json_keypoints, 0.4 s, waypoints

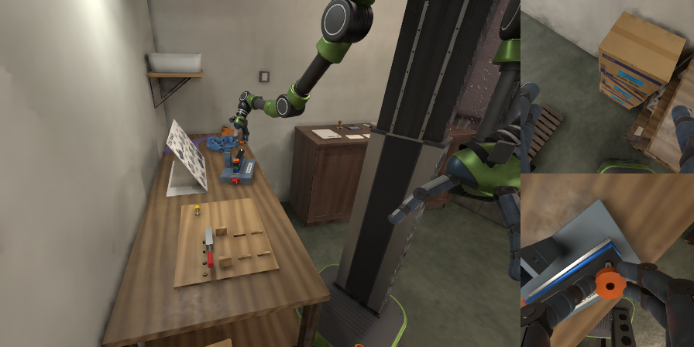R 73 -775 158, 0 0 -100, -98 -20 0, 20, tips 0 -18 145, 12 18 146, -12 21 146. L 501 239 382, 64 0 -77, 0 -100 0, 126, tips 0 75 145, 12 -74 147, -12 -74 147. Base. Camera 889 239 618, -62 -64 -45, -73 69 2
{"right": {"points": [73.6, -775.3, 278.2, 92.8, -771.0, 158.1, 53.3, -779.1, 158.3], "thumb": [0.0, -18.2, 144.6], "index": [11.5, 17.8, 145.7], "middle": [-11.5, 20.7, 145.9]}, "left": {"points": [424.8, 238.7, 474.7, 501.4, 166.1, 382.0, 501.1, 312.2, 382.4], "thumb": [0.0, 75.2, 145.4], "index": [11.5, -74.1, 146.5], "middle": [-11.5, -74.1, 146.5]}, "base": [0.0, 0.0, 0.000]}

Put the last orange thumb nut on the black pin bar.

{"right": {"points": [76.8, -777.1, 250.8, 86.8, -773.8, 130.7, 62.6, -778.9, 131.1], "thumb": [0.0, 0.7, 137.0], "index": [11.5, 3.0, 139.7], "middle": [-11.5, 1.0, 138.0]}, "left": {"points": [426.4, 239.6, 475.1, 501.9, 166.5, 381.9, 501.9, 312.6, 381.7]}, "base": [0.2, -0.1, 0.000]}
